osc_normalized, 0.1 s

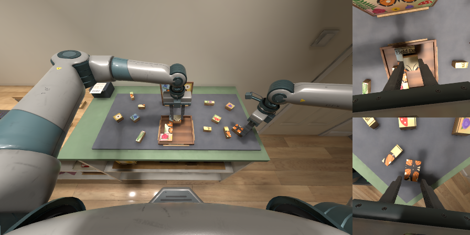R 462 -380 64, 0 0 -100, 64 -77 0, 56. L 538 -8 84, 0 0 -100, -1 -100 0, 42. Base. Head 0 52. Camera 131 -2 605, 61 0 -79, 0 -100 0

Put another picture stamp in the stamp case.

[0.000, 0.000, 0.000, 0.000, 0.000, 0.000, 0.12, 0.005, 0.005, 0.000, 0.000, 0.000, 0.000, 0.50, 0.000, 0.000, 0.000, 0.000, 0.000]
